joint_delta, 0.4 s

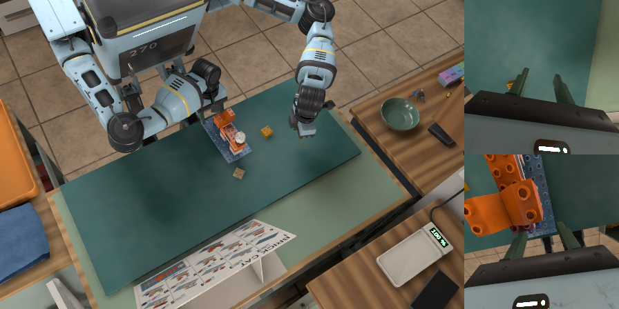R joints 95 0 -94 110 -116 94 -69, 321 77 866, 14 1 -99, -2 -100 -1, 60. L joints 101 46 -84 90 -99 88 -68, 543 285 896, 0 2 -100, 93 -37 -1, 49. Torso joints 439. Base. Camera 981 -294 2019, -38 27 -88, 51 86 4

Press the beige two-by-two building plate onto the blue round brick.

R526667534675556517491500 L519358481473481547848500 B500500500
